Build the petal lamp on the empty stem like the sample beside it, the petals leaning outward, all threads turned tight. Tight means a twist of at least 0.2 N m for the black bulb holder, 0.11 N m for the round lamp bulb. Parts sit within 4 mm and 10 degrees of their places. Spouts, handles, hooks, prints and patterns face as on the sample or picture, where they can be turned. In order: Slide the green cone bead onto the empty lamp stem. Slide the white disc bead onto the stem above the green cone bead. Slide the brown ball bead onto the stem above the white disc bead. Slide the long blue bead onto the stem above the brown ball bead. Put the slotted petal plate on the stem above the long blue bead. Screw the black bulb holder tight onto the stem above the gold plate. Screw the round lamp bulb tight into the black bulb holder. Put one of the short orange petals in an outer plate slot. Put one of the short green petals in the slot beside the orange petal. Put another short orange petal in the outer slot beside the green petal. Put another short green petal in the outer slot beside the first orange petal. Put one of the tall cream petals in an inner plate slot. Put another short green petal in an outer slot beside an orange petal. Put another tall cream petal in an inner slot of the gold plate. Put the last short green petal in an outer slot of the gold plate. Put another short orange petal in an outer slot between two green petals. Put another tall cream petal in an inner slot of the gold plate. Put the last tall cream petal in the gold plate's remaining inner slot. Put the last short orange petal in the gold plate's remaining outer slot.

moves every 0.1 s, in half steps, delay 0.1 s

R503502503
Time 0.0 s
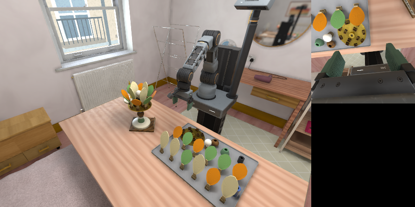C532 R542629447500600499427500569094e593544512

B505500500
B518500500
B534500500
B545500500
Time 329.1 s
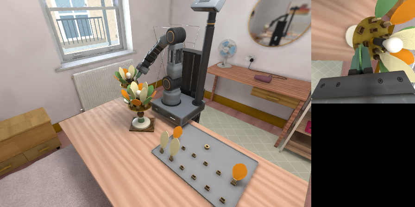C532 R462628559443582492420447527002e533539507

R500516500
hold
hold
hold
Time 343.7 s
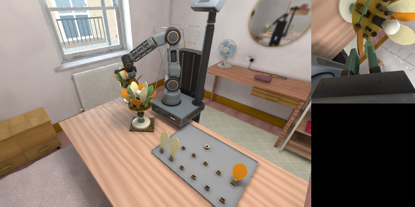C532 R454616536497582557459447574022e532539509

R530452437495472496500
R539452429493466495500
R542452428491464495500
R543458426492464493500
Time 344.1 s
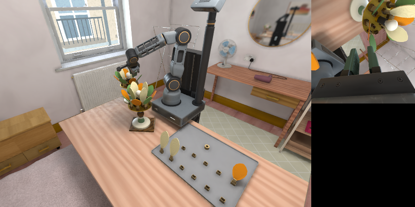C532 R462605521487585551441452565022e548541513

R544466423494464493500
R545476419493462495500
R548484418493462495500
R551490416493464495500
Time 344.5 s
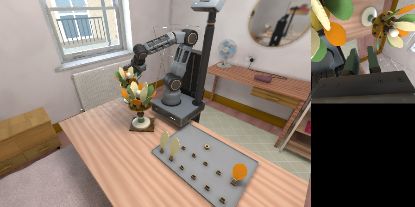C532 R472599504477587543424457548022e557544523

R551496415493464495500
R554502413494464493500
R555508411494462493500
R555512410491462495500
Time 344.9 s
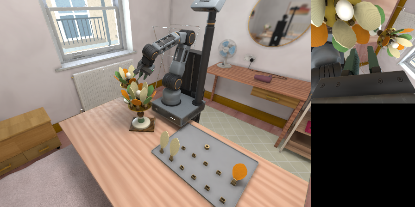C532 R484599485470590532412461526022e552546534

R555516410493464495500
R555520410493464495500
R553526409493464495500
R552530413493462495500
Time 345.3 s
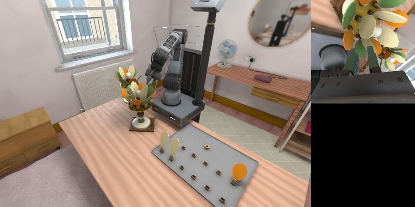C532 R496603465465592519407464503022e541544535

R549536414494462493500
R546542417492462493500
R543548420491464495500
R541556424493464495500
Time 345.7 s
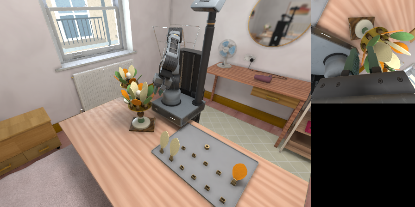C532 R506612448466594505408467478022e534541526

R536564426494462493500
R531572428494462493500
R529578434494462493500
R528582436494462493500
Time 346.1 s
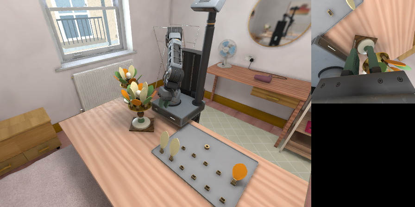C532 R513627432470595492416470455022e532539511

R526582435492462493500
R522580440493466495500
R517574449493472495500
R510562463495480496500
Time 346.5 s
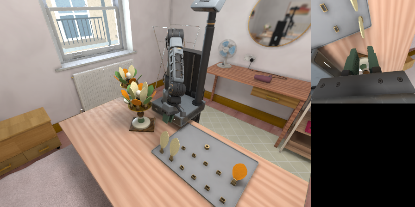C532 R518643419477595482429470437022e532541493

R499546480
R496530492498496499500
hold
hold
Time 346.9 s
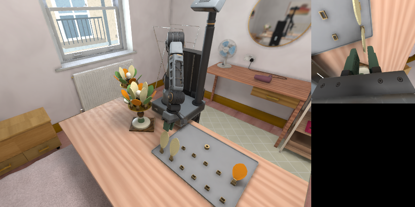C532 R518650416478595479432470434022e531542487

hold
R495512496
R489524494
R486536491
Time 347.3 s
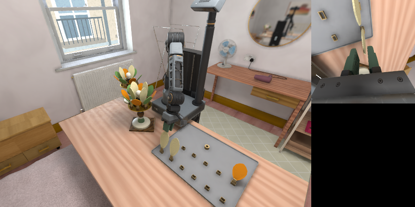C532 R517653416478595479431470434022e531543484

R488542491498500499500
R488544491
R490540492500500500494
R492530493
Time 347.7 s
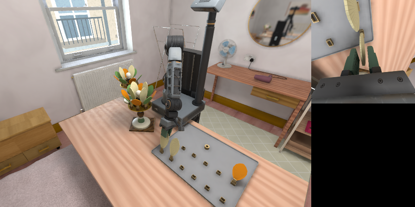C532 R515662414479595479431470434022e529547476

R496520494
R499510497
R500502500500500500494
hold
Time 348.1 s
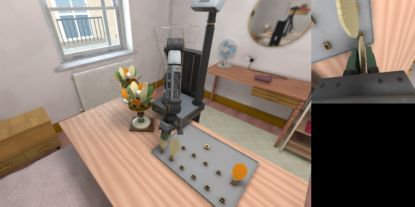C532 R514665413479595479431470434011e529548473

R499500502500500500497
hold
R500500500500500500497
hold
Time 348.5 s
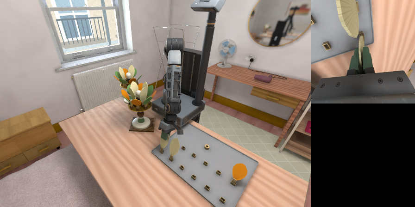C532 R514665413479595479431470434003e529548473

hold
R500492500
R500482500
R501470503
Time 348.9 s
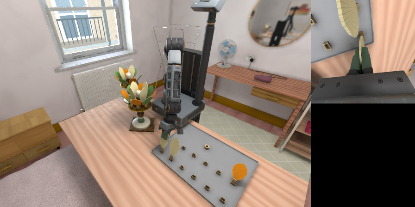C532 R514663413479595479431470434002e529547474

R501460503
R495452507500502500500
R489446513501504498500
R476434523501506498500
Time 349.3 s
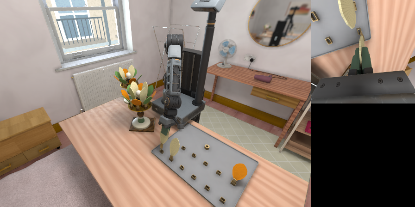C532 R513653415479595479430470435002e529544483

R466420534501510498500
R461412541503512499500
R459410542503512499500
R457410541503512499500
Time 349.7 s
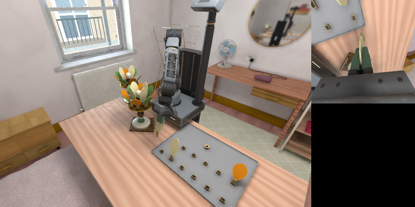C532 R505634423479596481425472440002e530540502

R457410541502512501500
R459408542502512501500
R459408542503512499500
R457410541503512499500
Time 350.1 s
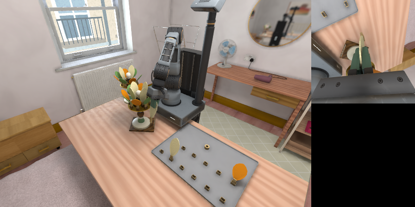C532 R496614433478596484420473447002e535540516

R455412545503512499500
R455414552504514500500
R456418556505514498500
R455424562503514497500
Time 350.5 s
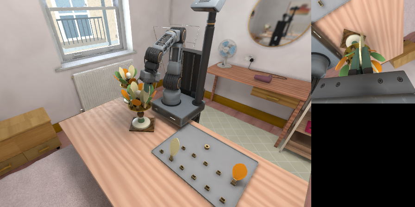C532 R487595444479597488415476454002e540541523

R453428568503516497500
R454436577504518495500
R455444581506518496500
R456454588506520496500
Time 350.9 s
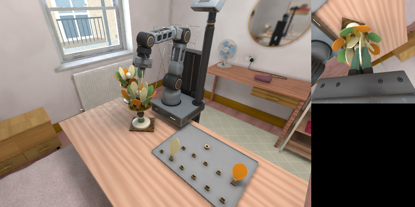C532 R478581460481598492409480464002e546542524

R458462595505520493500
R460474600505520493500
R462484601507520494500
R465494604507520492500
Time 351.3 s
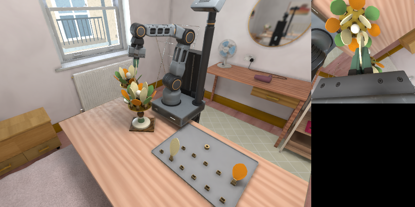C532 R470575481485599497404485477002e552542519

R466502607505520491500
R468510608505520491500
R471516607507520492500
R473522607507520492500
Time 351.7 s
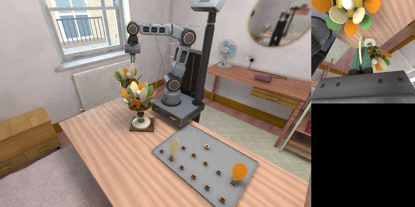C532 R463577504492600502401492490002e550541511

R473524607505518491500
R475526608505518493500
R475530606506520496500
R476534604505520498500
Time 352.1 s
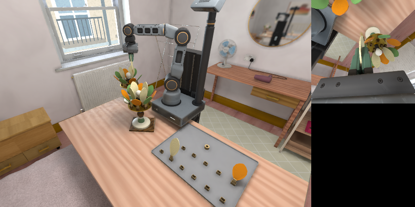C532 R458582527498600505400497504002e542540507

R477540602504520500500
R482550600504520501500
R486558595502520505500
R491570582500520513500
